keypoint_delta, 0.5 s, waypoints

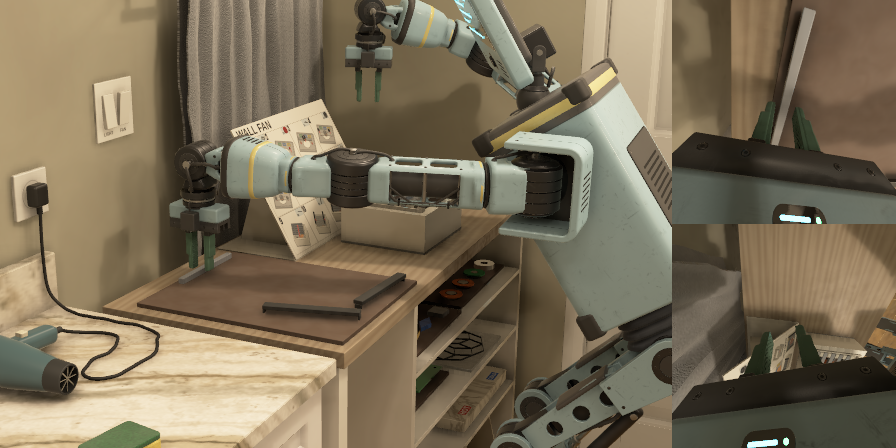R 79 441 2589, -1 100 1, 99 1 -10, 32. L -266 675 2013, 0 100 0, 90 0 -44, 26. Base. Camera 706, 0 28 96, 100 0 0

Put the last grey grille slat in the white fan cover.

R500500500 L500507500 B500500500
